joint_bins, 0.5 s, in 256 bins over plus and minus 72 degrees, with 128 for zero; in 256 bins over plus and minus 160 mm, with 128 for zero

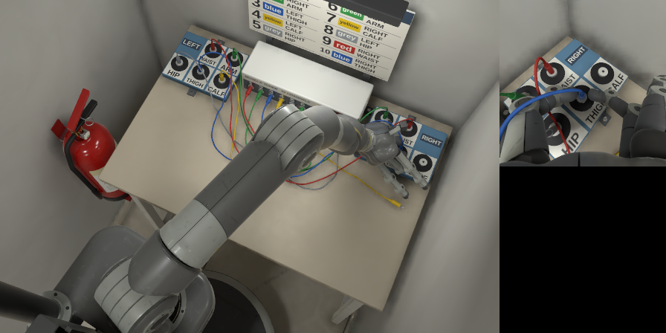R joints 16 68 2 84 68 -31 63, 769 -287 51, 49 -51 -70, -72 -69 -1, 17, tips 0 -22 159, 30 122 160, 0 19 160, -30 124 157. Torso joints 945. Base. Camera 61 -271 1470, 29 21 -93, 52 -85 -3

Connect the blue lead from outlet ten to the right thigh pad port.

126 120 128 138 129 125 130 24 128 129 127 128 127 129 128 127 129 128 128 129 128 128 128 128
